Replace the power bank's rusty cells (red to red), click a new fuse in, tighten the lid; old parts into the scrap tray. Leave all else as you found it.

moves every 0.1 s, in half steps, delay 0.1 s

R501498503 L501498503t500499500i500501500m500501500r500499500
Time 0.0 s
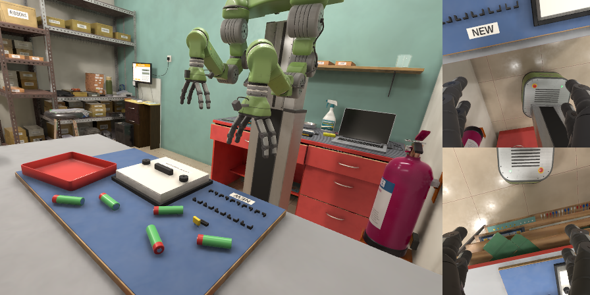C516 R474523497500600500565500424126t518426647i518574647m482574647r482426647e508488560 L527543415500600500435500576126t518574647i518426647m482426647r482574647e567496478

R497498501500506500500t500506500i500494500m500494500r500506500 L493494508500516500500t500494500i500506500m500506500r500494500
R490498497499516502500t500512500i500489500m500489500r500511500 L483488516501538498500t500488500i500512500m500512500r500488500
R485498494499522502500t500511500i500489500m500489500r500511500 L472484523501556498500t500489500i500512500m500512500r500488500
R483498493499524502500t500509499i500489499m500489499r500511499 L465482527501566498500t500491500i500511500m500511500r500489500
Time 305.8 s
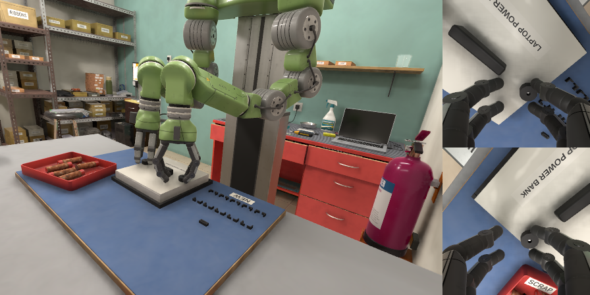C516 R446559417492600498520500402038t519475647i518529647m482525647r482475647e472515489 L477559386501600492600500509036t519527647i518475646m482475646r482525646e539512433

R466502500i500493499 L495500468t499496499
R476502469i500491499 L528498477t500494498
R491500436i500489498 L565498489t500493498
R508498452 L554498504t500498499
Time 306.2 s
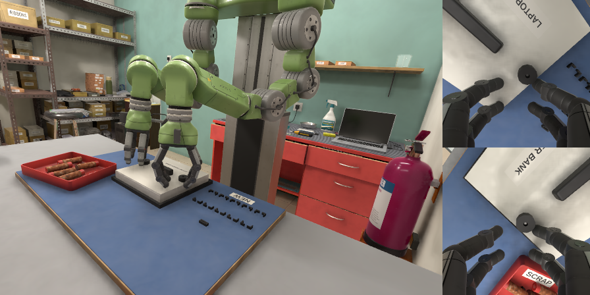C516 R440560413492600499519500402035t519475647i518526647m482525647r482475647e469515485 L479559380501600492600500509035t518526647i518475646m482475646r482525646e539513432

R522498489i500499500 L518498517t500500501
R525498513i500502501 L494500524t500501501
R527498517t500501499i500503501 L487500529
R534500509i500503500 L498500533
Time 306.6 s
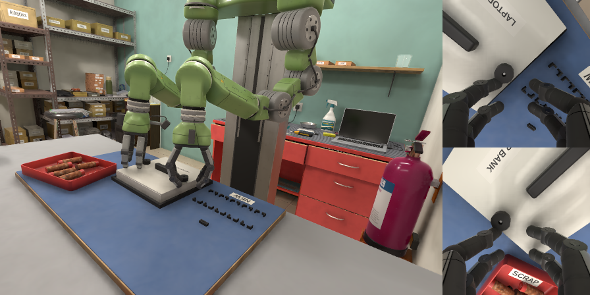C516 R442559407491600499519501402033t518473648i518522646m482525647r482475647e469515480 L485559382500600491600501509036t518524647i518473647m482475646r482525646e544513435

R537500504 L505498532i500504500
R531498535t501507498i500502500 L473498524
R519498567t501509498 L436500513
R496500550t500503499 L449500498i500501500
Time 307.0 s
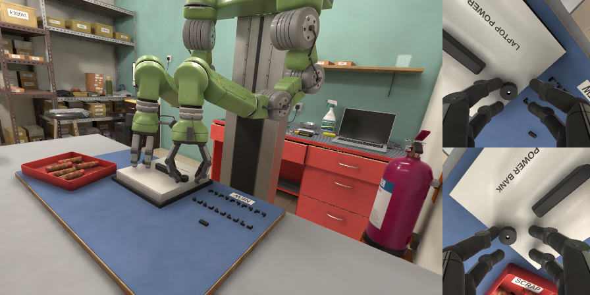C516 R447559411491600498520500402035t518473647i518525646m482525647r482475647e471515485 L482559388501600491600500509034t518525647i518475647m482475646r482525646e544513437

R479502514t500500501e501498512 L484500487i500499500e483506486
R475500491t500498501e492488485 L507500479
R474500486i500499500e490490481 L514500474
R465500493i500498500e491496488 L505498466
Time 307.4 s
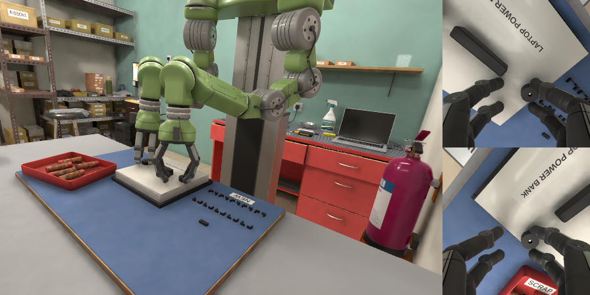C516 R446560417492600498520500402035t518476647i518527647m482525647r482475647e472515489 L477559386501600492600500509034t520526647i518475647m482475646r482525646e539513433

R462502498i500494499e493500492 L496500466
R468502467i500490499 L526498473t499494499
R487500436i500489498 L562498486t499493498
R508498452i500494499 L554498504t500498499
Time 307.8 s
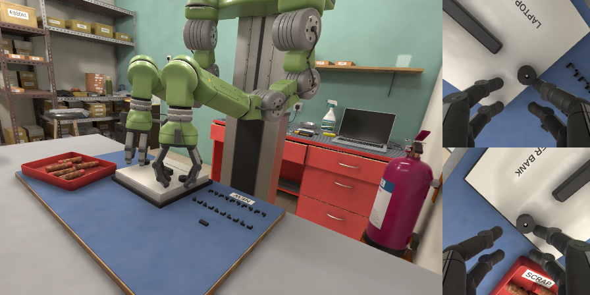C516 R440560413492600499519500402035t518475647i518526647m482525647r482475647e469514485 L480559380501600492600500509035t518526647i518475647m482475646r482525646e539513431

R524498490 L519498519
R526498514i500502501 L495498527t500501501
R526498519i500504501 L489500528
R533500511 L499500531i500503499
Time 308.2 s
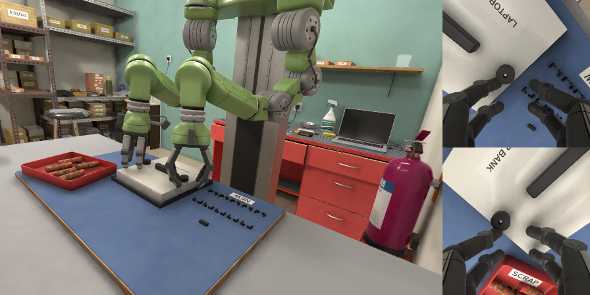C516 R442559407490600499519501402030t517475647i518521646m482525647r482475647e469514481 L485559382500600491600500509036t518524646i518472647m482475646r482525646e543514435

R542500507 L505498532i500504499
R542500541t504500500 L474498527i500504499
R533500574t505504499 L441500516
R504498552i500498499m500498499r500502499 L454498498i500501500
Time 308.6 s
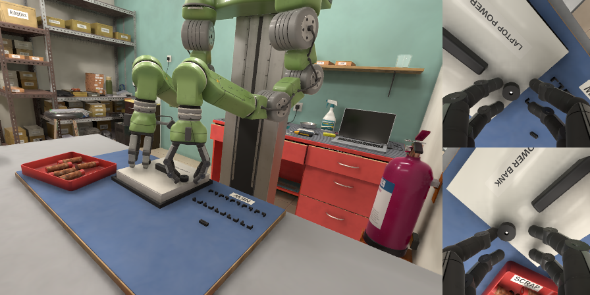C516 R446560411491600498520500402038t517470648i518525647m482525647r482475647e471515485 L482559388501600491600500509033t518525647i518475646m482475646r482525646e544513437

R482500513t500502499i500501500m500499500r500500499 L484500483i500498500
R474502488t499500500i500501500m500499500r500499500 L503500477i500498501
R472502485t499500500m500501500 L510500473t500500499
R464500494r500499501 L502500467
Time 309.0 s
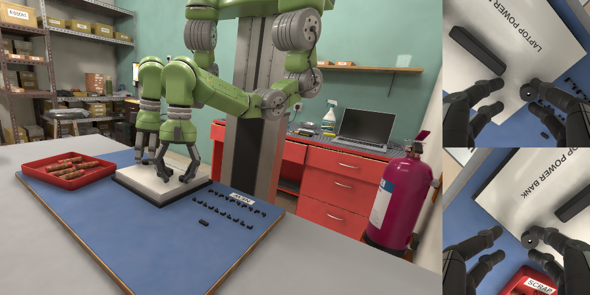C516 R446560417492600498520500402035t519475646i518526646m482524646r482476646e472515489 L477559386501600492600500509035t519526647i518476646m482475646r482525647e539512433

R457498504i500496500 L491500466t499497499
R467502503i500491499 L494498469t498493499
R480502491i500488498 L506498485t499492498
R510500485i500490498 L520498513t499493498
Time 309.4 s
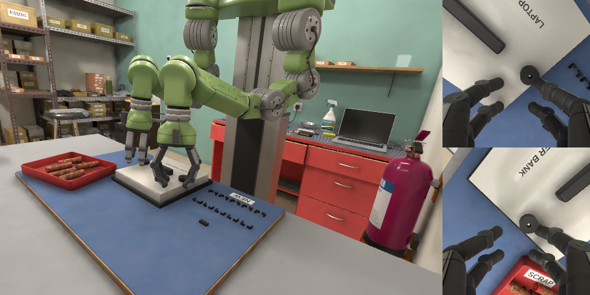C516 R440559415492600498519500402039t519475647i518530647m482525646r482474647e470515487 L477560380501600492600500509037t518529647i518475647m482475646r482525647e537512430

R538498484 L528498536t500499500
R534498491 L521498529t501502501
R515498497i500499500 L509498514
Ri500502501
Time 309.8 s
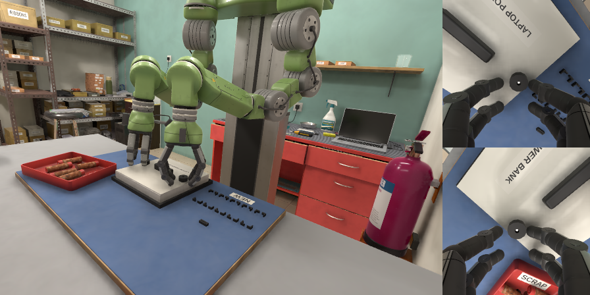C516 R443560412491600499519500402030t519475647i518521646m482525646r482474647e470515485 L480559383500600491600500509032t518523646i518475647m482475646r482525647e541513434

Ri500504501
L500500500
R501498503
R501498503500494500500t500505500i500495500m500495500r500506500 L505498503500494500500t500494500i500506500m500505500r500495500
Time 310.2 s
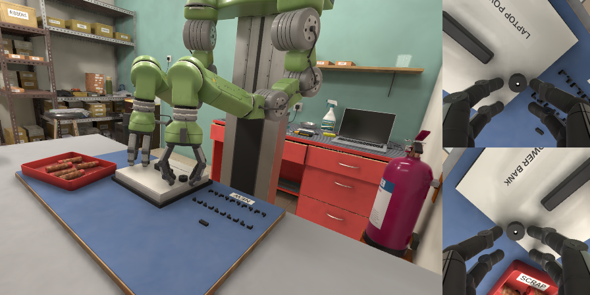C516 R444560412491600499519500402031t519475647i518522646m482525646r482474647e470515485 L481559384501600491600500509034t519525647i518475647m482475646r482525647e541513434

R502498501500482500500t500511500i500490500m500489500r500512500 L505500503500482500500t500489500i500512500m500511500r500489500
R501498498500480500500t500511500m500489500r500512500 L505502503500480500500t500491500i500508500m500509500r500491500
Rt500504498i500494498m500494498r500507497 Lt500490496i500515494m500514495r500485495
R499500502500504500500t500514493i500477489m500480490r500521489 L501502503500506500500t500477488i500533481m500530483r500470483
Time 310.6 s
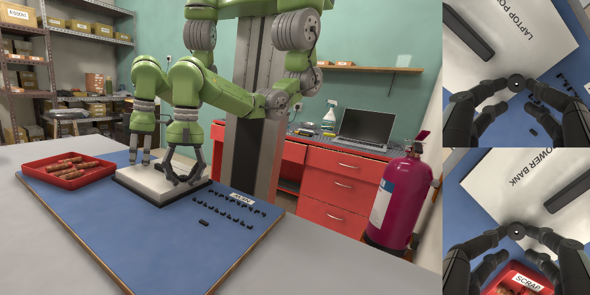C516 R444559412492600498527500404021t519482647i518519647m482519647r482481647e470515485 L481559384501600492599500517022t519519647i518481647m482481647r482519647e541512434

R500500504500520500500t500527484i500460475m500465477r500535476 L497502501500520500500t500466478i500548465m500542469r500458469
R500498504499534502500t500534479i500453466m500461471r500539471 L497498501500532500500t500465478i500549464m500535473r500465473
R501498507499542502500t500533479i500453466m500467476r500532476e500498500 L496498500500542500500t500466480i500547468m500531478r500469478
R500498509500546500500t500536477i500451464m500465474r500534474 L495498502500546500500t499468482i500546470m500530480r500470480
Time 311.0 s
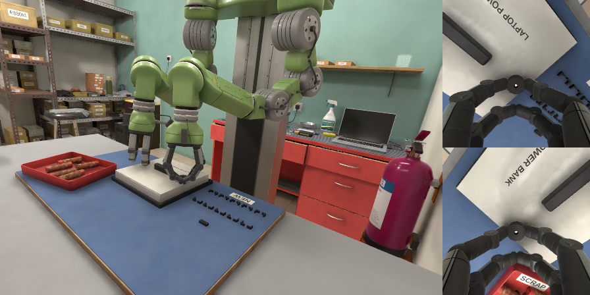C516 R444560412491600499516500401017t518484645i518517645m482506640r482496640e470516485 L481560384500600492600500506017t519516645i518483646m482495640r482505640e542513434

R501498507500548500500t501536478r500534475 L494498503500546500500t499474486i500540477m500524486r500477486
R500496504500538500500 L496498503500536500500t499480491i500532484m500516492r500484492
L499498502500518500500t499476488i500536480m500521488r500479488
Lt499473486i500541475m500526484r500474484
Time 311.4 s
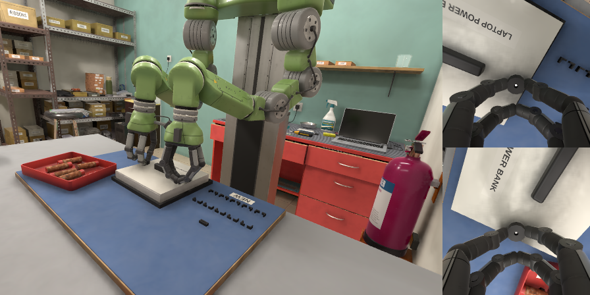C516 R444560413491600502486501401017t517484645i518517645m482505641r482496641e470516484 L480560384498600492597500475017t519515645i518483646m482495641r482505641e541514434

R495498502499502502500 Lt499470483i500545470m500530479r500470479
Lt499467480i500549465m500533475r500467475
Lt499465478i500550462m500535472r500465472
Lr500465473
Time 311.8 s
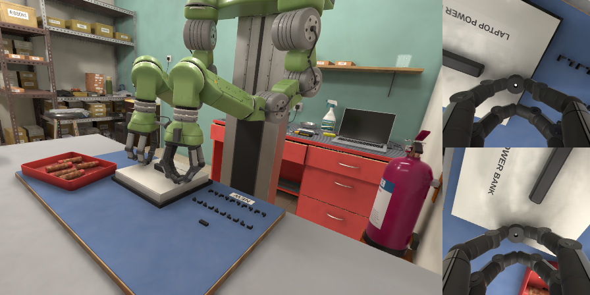C516 R444560413491600502483501401015t519485645i518516645m482505641r482496641e470516484 L480560384497600492596500473016t519515645i518483646m482496641r482505641e541514434

hold
R494498503500508500500
R495498504500518500500
R494496506499524502500
R494496506499526502500
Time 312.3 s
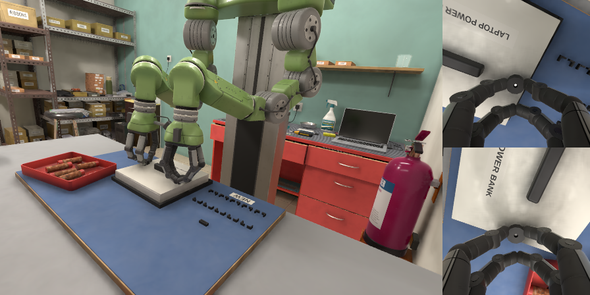C516 R445560414492600503477501403015t519485645i518516645m482505641r482496641e470516484 L480560384497600492596500474016t519515645i518483646m482496641r482505641e541514434

R494498506499520502500
L501498503498502499500
hold
hold
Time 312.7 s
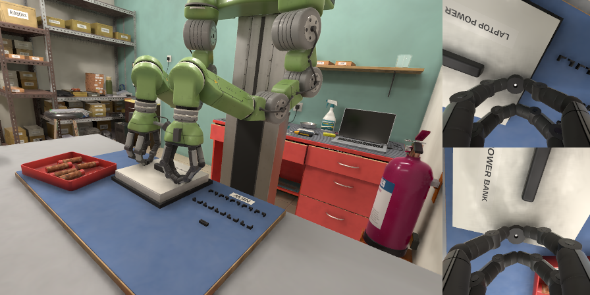C516 R445560414492600503465500406014t519485645i518516645m482505641r482496641e470516484 L480560384497600492596500473016t519514645i518483646m482496641r482505641e541514434

R499500502500500500500
hold
R498498504
hold
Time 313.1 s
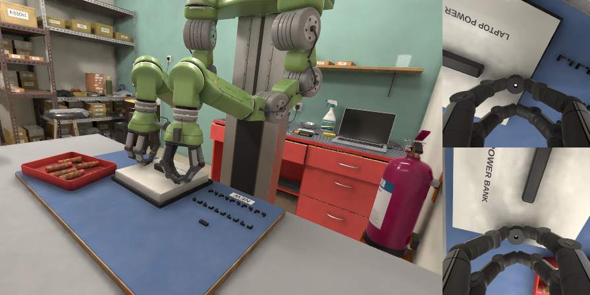C516 R445560414492600503466500406014t519485645i518515645m482505641r482496641e470516484 L480560384498600492596500473016t519515645i518483646m482496641r482505641e541514434

R501498503500500500500
hold
Rm500466473r500533474 Lm500534472r500466473
Rm500467473r500532474 Lm500533472r500467473
R501498503t500533479i500453465 Lt499466479m500532473
Rm500468474r500531474 Lr500468473
Rm500469474r500530474 Lm500531473r500469473
Lm500530473
